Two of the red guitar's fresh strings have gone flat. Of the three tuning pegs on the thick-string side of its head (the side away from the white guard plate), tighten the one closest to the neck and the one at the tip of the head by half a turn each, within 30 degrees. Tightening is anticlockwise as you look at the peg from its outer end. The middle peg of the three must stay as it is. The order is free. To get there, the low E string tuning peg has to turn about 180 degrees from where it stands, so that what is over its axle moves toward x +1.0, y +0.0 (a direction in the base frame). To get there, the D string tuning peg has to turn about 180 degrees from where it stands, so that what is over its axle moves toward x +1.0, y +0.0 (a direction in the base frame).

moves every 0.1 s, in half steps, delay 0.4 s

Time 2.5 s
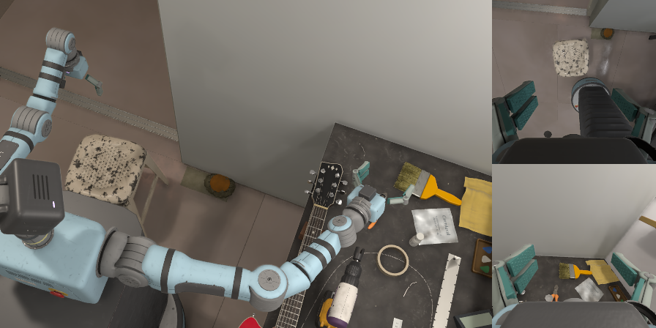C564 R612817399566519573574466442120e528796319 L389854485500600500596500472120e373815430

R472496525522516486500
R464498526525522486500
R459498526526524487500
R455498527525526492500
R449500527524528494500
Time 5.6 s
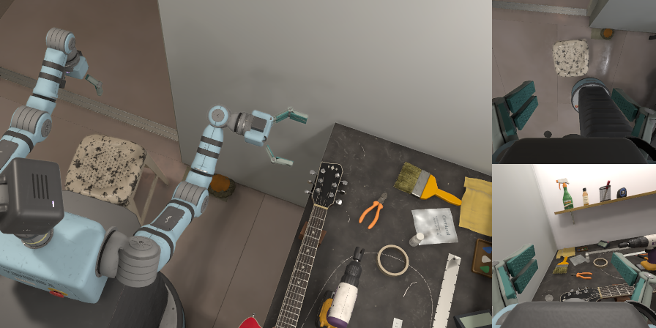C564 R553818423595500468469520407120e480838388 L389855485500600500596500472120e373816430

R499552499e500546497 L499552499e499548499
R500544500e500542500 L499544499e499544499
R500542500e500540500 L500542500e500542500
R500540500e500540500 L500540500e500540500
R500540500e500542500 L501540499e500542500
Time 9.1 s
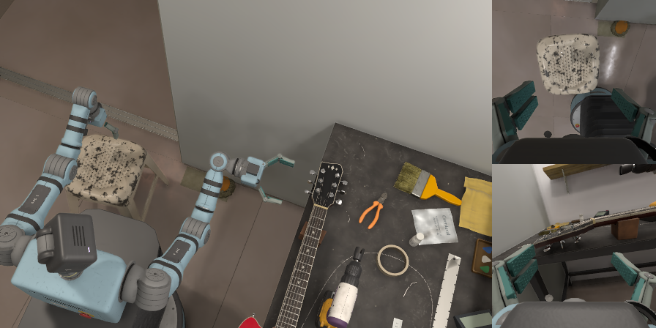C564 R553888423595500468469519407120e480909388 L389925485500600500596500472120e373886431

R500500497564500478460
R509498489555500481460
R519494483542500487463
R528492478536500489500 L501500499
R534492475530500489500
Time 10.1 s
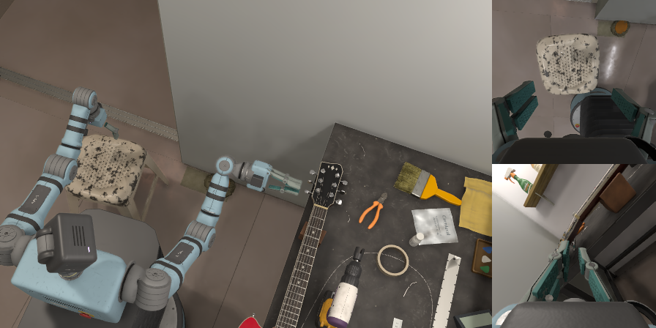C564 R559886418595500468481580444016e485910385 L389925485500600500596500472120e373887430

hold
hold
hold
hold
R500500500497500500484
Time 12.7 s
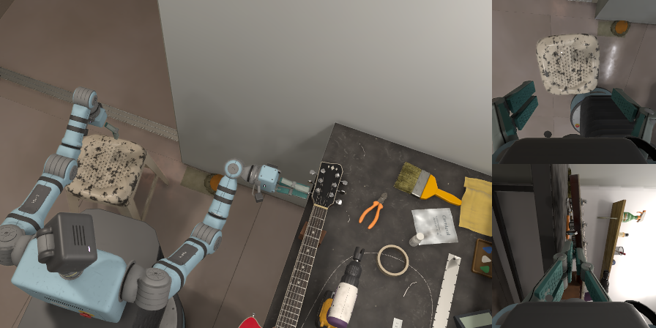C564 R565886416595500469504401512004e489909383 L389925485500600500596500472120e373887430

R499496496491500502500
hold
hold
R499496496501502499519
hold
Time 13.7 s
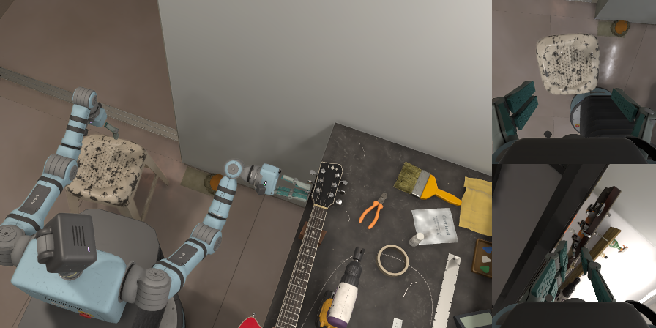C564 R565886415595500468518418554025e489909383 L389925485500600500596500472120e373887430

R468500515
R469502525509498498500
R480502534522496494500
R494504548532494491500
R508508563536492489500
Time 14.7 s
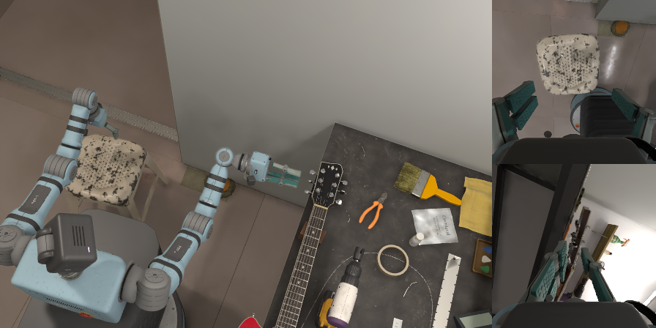C564 R559887430596500472509406533025e482904391 L389925485500600500596500472120e373887430

R501500501586498480500
R501500499591500478500
R500500500595500477500
R500500500595500477500
R500500500595502477500
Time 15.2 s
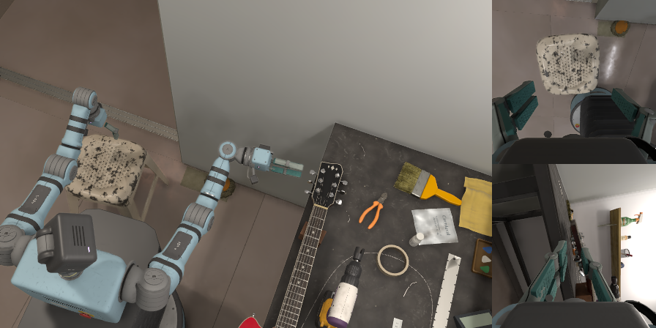C564 R561888436597501476495403477025e483896395 L389925485500600500596500472120e373887430

R500500500592502477500
R500500500592500477500
R500500500594500476500
R500498500594502476500
R500498500596502476500
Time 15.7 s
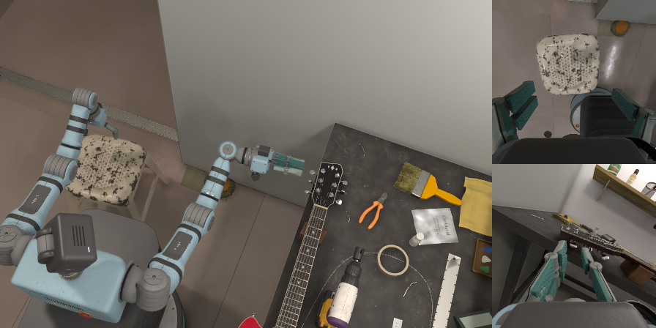C564 R561888436597501476478461410025e483896395 L389925485500600500596500472120e373887430

R499500499595500477500
R499500499592500477500
R500500500595500477500
R500500500585500478500
R500500500568502483500
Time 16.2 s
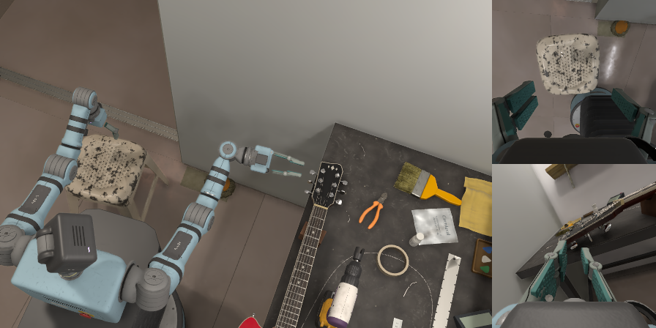C564 R561888436597501476479551416025e483896395 L389925485500600500596500472120e373887430

R500500500549502489500
R500498500527500495500
R500498500510500496500
hold
R500500500500500500500
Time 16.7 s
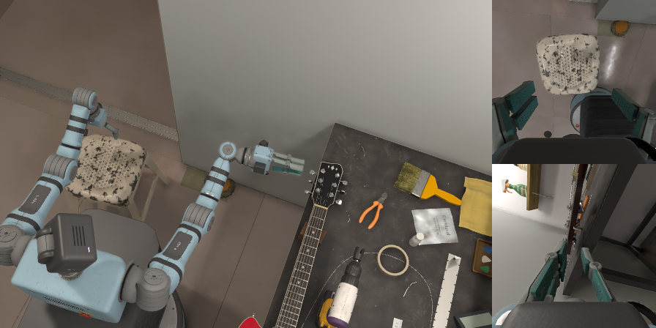C564 R561888436597501476493597477025e483896395 L389925485500600500596500472120e373887430

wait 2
R506500498499498501491
R512500495
R519500494
R522500494
R524500494
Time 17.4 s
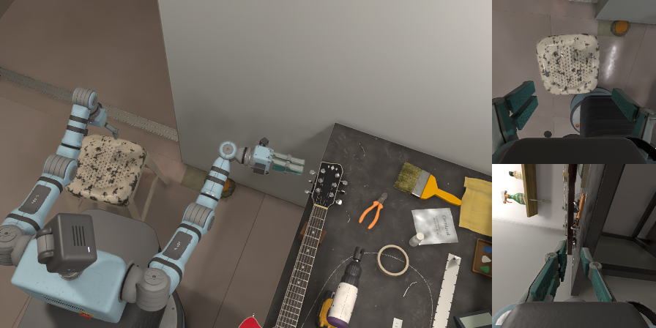C564 R561888436597501476495599485025e483896395 L389925485500600500596500472120e373887430

R524500494
R522500494
R517500495
R511500498
hold
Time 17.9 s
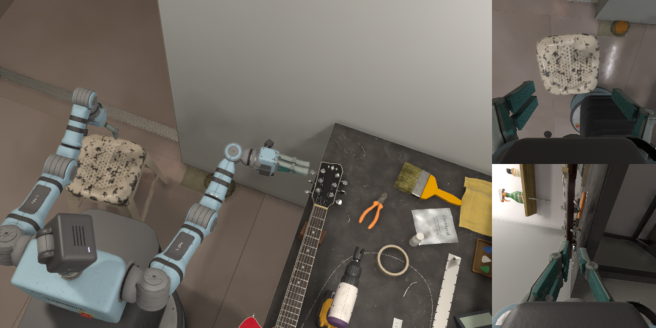C564 R566888435597501477495599484016e486895394 L389925485500600500596500472120e373887430

hold
hold
R500498500499500501484
R500498500494500502500
R500498500487500503500
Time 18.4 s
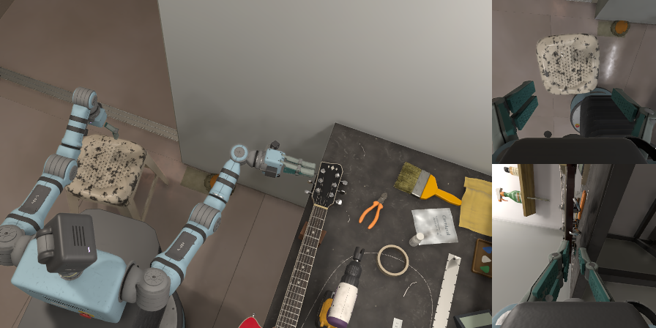C564 R570889434597501477495599484016e488893393 L389925485500600500596500472120e373887430

R500496500480500504500
R500496500458498510500
R500496500435498515500
R500496500415498519500
R500496500402498523500
R500496500397496525500
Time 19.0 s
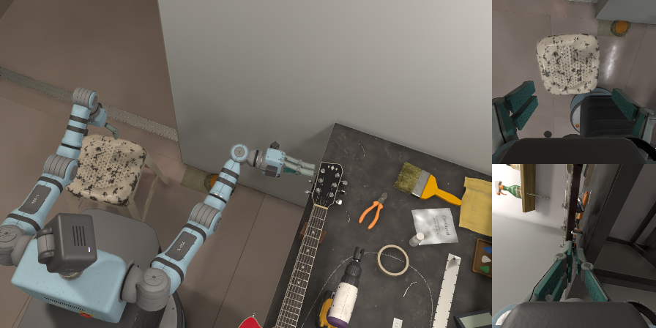C564 R571889434597502477492596475004e488893394 L389925485500600500596500472120e373887430

R500496500395496524500
R500496500397498522500
R500496500395498524500
R500496500394496525500
R500496500395496524500
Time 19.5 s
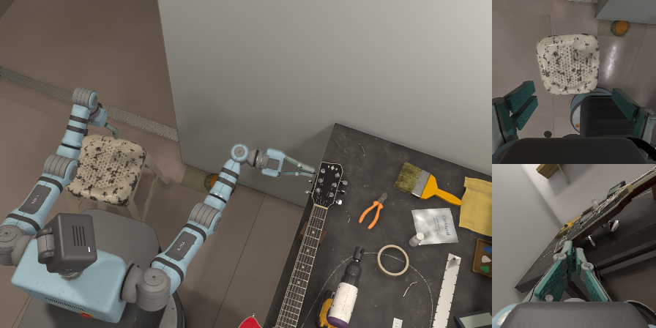C564 R571889434597503477477536410004e488893393 L389925485500600500596500472120e373887430

R500496500395498524500
R500496500395498524500
R500496500397496525500
R500496500400496522500
R500496500412498519500
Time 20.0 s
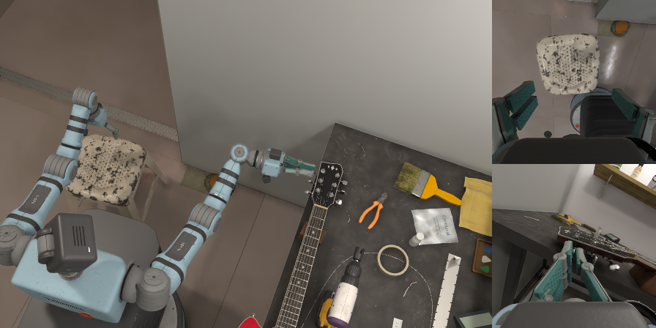C564 R570889434597502477481448417004e488893393 L389925485500600500596500472120e373887430

R500496500433498514500
R500496500455498510500
R500496500477500504500
hold
hold
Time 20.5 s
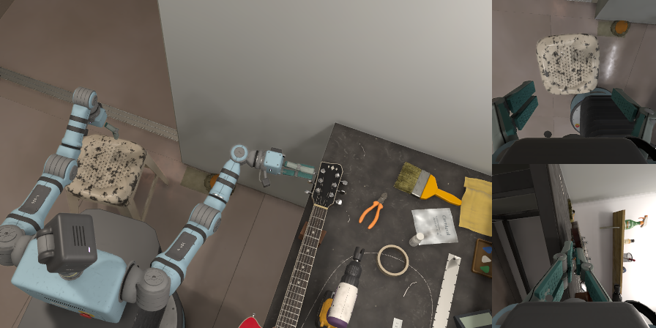C564 R570889434597502477501400494004e488893393 L389925485500600500596500472120e373887430

R500496500500498500533
hold
hold
hold
hold
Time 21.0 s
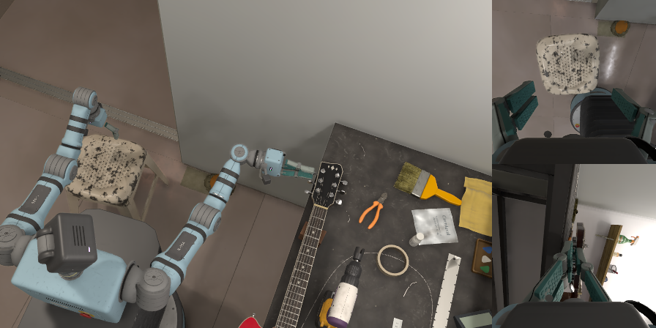C564 R571889434597502477506402516004e488893393 L389925485500600500596500472120e373887430

hold
R497500500
R490500501
R480500504
R467500508
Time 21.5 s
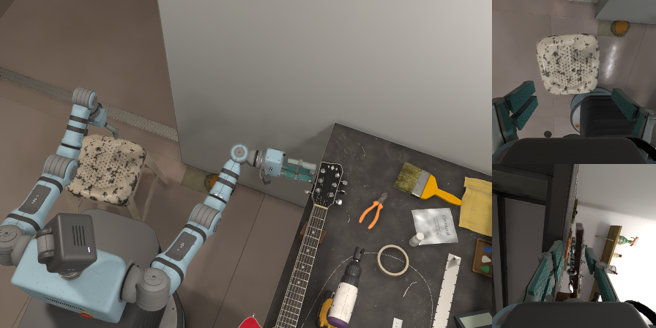C564 R571888434597502477506402517039e488893393 L389925485500600500596500472120e373887430

R454498511
R447498512
R443498514
R450498510
R460498509
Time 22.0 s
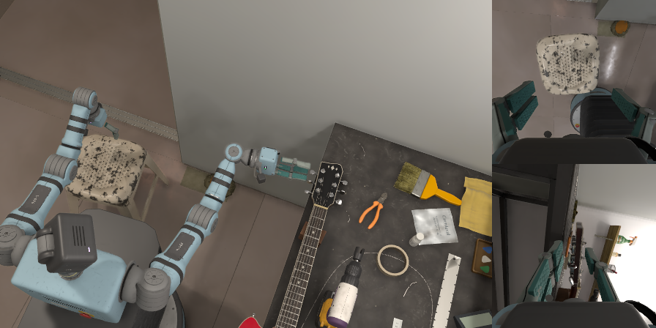C564 R565888435597502478506402516039e486896393 L389925485500600500596500472120e373887430

R476500506
R489500502
hold
hold
hold
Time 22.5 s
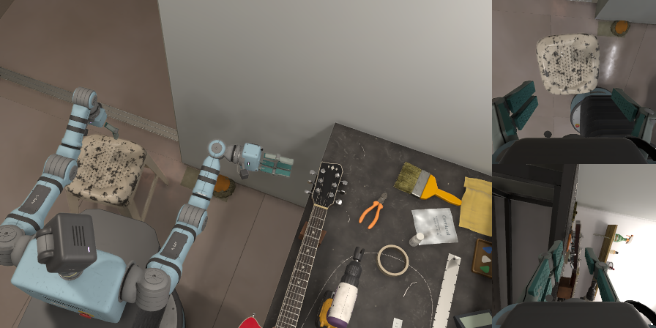C564 R552888438597502478506402516039e478899395 L389925485500600500596500472120e373887430

hold
hold
hold
hold
hold
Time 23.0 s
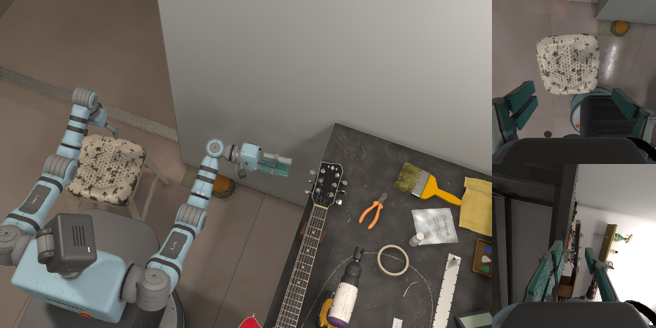C564 R551888438597502477506402516039e477899395 L389925485500600500596500472120e373887430

hold
hold
hold
hold
hold
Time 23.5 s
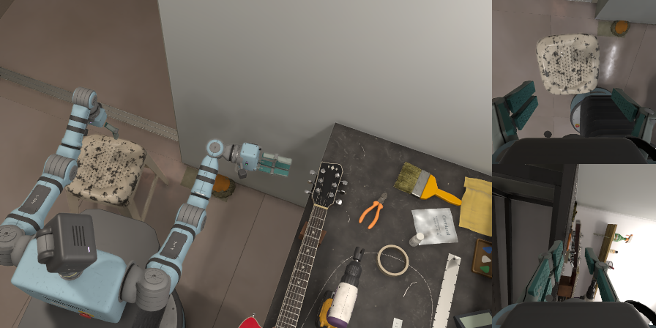C564 R551888438597502477506402516039e477899395 L389925485500600500596500472120e373887430

done
